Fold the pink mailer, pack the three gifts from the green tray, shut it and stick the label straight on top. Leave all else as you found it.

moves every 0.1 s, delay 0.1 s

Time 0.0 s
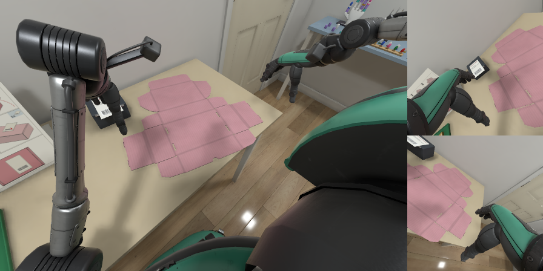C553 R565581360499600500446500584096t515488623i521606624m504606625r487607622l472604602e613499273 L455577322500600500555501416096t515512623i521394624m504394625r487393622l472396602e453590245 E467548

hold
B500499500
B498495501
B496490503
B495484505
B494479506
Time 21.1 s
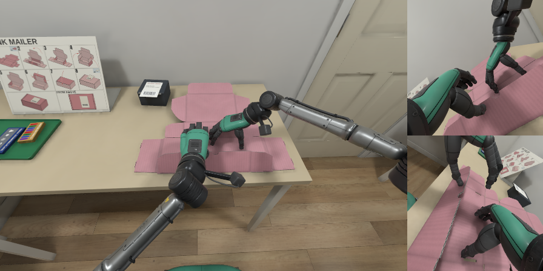C548 R525624351497600496402498517092t516493625i521600626m504600625r488599622l472600605e597562285 L501608335505583555494555417058t518486624i521414626m504413625r488413622l472411609e437607235 E498541

Rt498505501m500499501 L476503476494521502500t498501500
Rt499507501i500498500m500498500 L474506479494521502500t498503500
Rt499510502i500496501m500497500 L474508481494521502500t497504500e435464500
Ri500496501 L472508487494521503500t497504500
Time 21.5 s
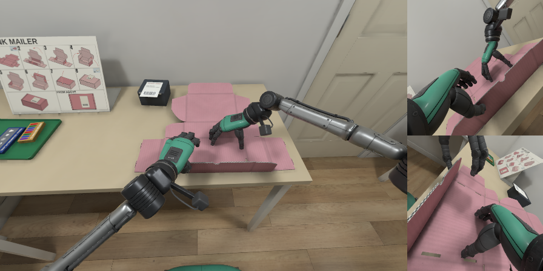C548 R525624351497600496402497517091t516493624i521599626m504599625r488599622l472600605e597562285 L494609326515587547472549417058t518487624i521414626m504413625r488413622l472411609e415600231 E498541

Rt499510501 L469508493494521503500t498505500
Rt499508501i500499500 L468509496494521503500
L469508498494518503500t500503500
Rt499507501m500498501 L480505500496511502500
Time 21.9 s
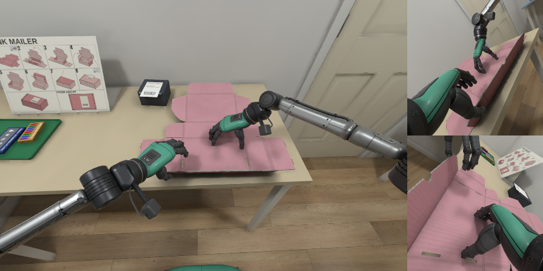C548 R525624351498600496402498517090t516492624i521596626m504600624r488599622l472600605e597562285 L482613321523591534448541425063t515492624i521414626m504413625r488413622l472411609e391581234 E498541

Rt499506501i500501499 L492501502
Rt499506501m500499501 L499500501
Rt499505501i500502499
Rt499504501i500502500 L500499505500501500500
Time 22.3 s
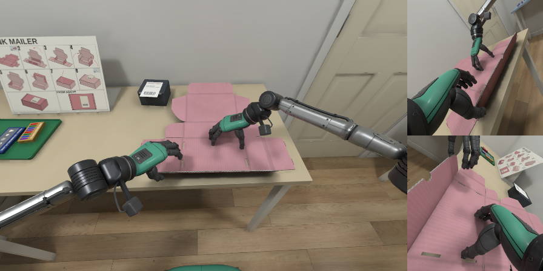C548 R525624351497600496401498517091t516492624i521597625m504599624r488599622l472600605e597562285 L477614320524593529440538429065t515493624i521414626m504413625r488413622l472411609e385571236 E498541

L501494518500503500500
L504489530499505500500
Rm501500502 L511486534499506500500
L519487530500507500500
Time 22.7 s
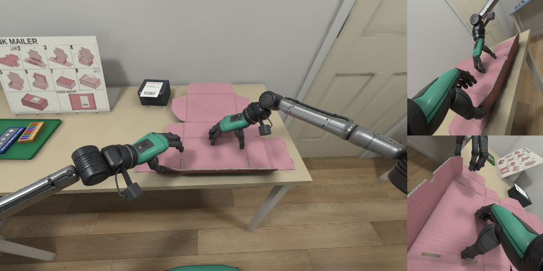C548 R525624351498600496401498517092t516492624i521598626m503599624r488599622l472600605e597562285 L478611328526593527437537432066t516495624i521414626m504413625r488413622l472411609e386571241 E498541

Rt499504501 L528489521500509500500
Rm500500501 L534492512500511500500t499497500
L537496502500512499500t500496500
L536500493500513499500t500496500
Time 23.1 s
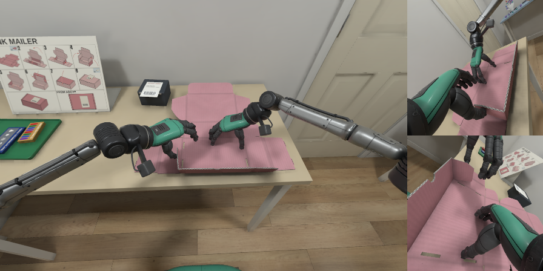C548 R525624351497600496402498517092t516492624i521598626m504599624r488599622l472600605e597562285 L489607335529593524428537441067t514495624i521414626m504413625r488413622l472411609e393574254 E498541

L533505484500514500500
L528510478500513500500t501496500
L522514473500510500500
L516516473500507499500
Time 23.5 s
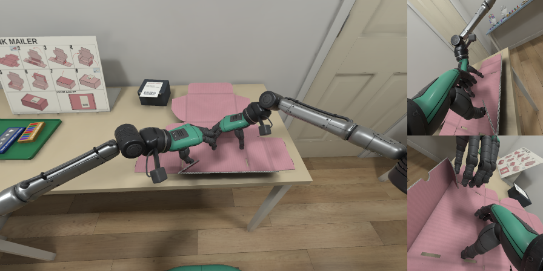C548 R525624351497600496401498517092t516492624i521598626m504599624r488599622l472600605e597562285 L501609329532593519419537454064t514493624i521414626m504413625r488413622l472411609e398576260 E498541

L508511484
L500503498t502500500
L489493519500496499500t502501500
L478487534501492497500
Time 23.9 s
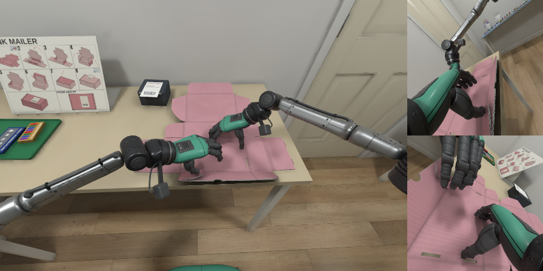C548 R525624351497600496401498517092t516492624i521598626m504599624r488599622l472600605e597562285 L505612322534592517417538459062t515491624i521414626m504413625r488413622l472411609e398578258 E498541

L467488536502490496500t501502501
L460492530502490496500t500502500
L457494527503491495500
L458493530504492495500
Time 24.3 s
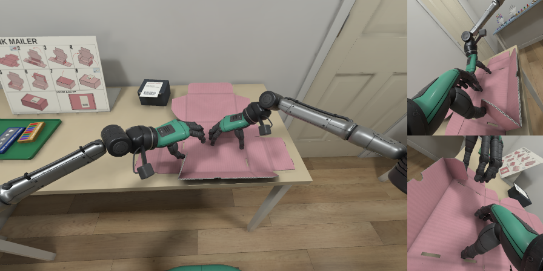C548 R525624351497600496401498517092t516492624i521598626m504599624r488599622l472600605e597562285 L493608334536590523424543451064t516493625i521414626m504413625r488413622l472411609e394574256 E498541

L463491535504494495500
L467491540504495495500
L472495544503497495500
L476503545503498496500
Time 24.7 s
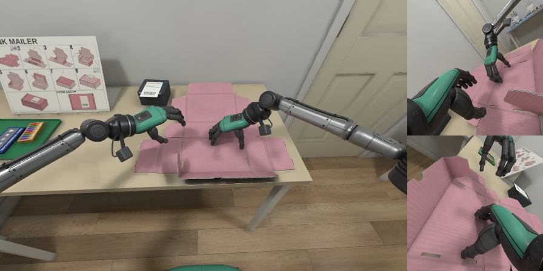C548 R525624351497600496401498517092t516492624i521598626m504599624r488599622l472600605e597562285 L476603349540585533433552447065t516493624i521414626m504413625r488413622l472411609e390570254 E498541

L482512547502500497500
L485520548502502498500
L487522549502503498500
L489521544501502499500
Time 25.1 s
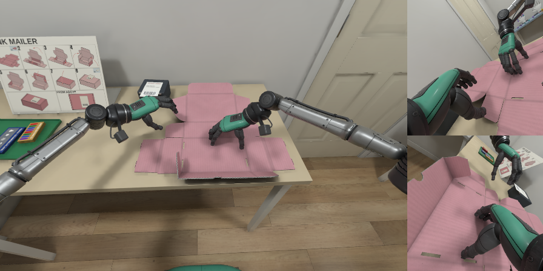C548 R525624351497600496401498517092t516492624i521598626m503599624r488599622l472600605e597562285 L469607366544583535435556448065t515493624i521414626m504413625r488413622l472411609e400577261 E498541

L493513528501501500500
L497506511
hold
L500501501
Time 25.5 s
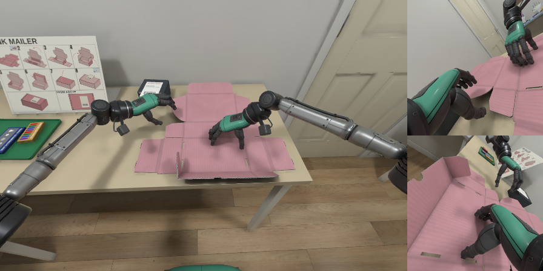C548 R525624351497600496401498517092t516492624i521598626m504599624r488599622l472600605e597562285 L466612377546582535435558451065t515493624i521414626m504413625r488413622l472411609e411580270 E498541

L500503502
L501510503
L502517503e505502503
L503520504
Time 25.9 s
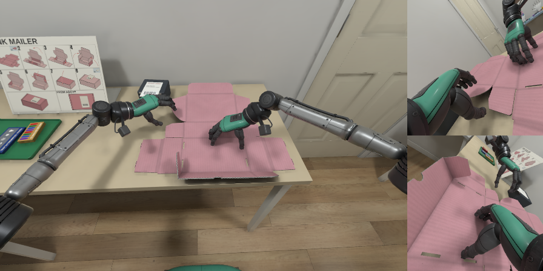C548 R525624351497600496401498517092t516492624i521598626m504599624r488599622l472600605e597562285 L466613377546582535435558451065t515493624i521414626m504413625r488413622l472411609e411580270 E498541

L502518504499499501500
L506511503
L509505502
L513500501500500500500
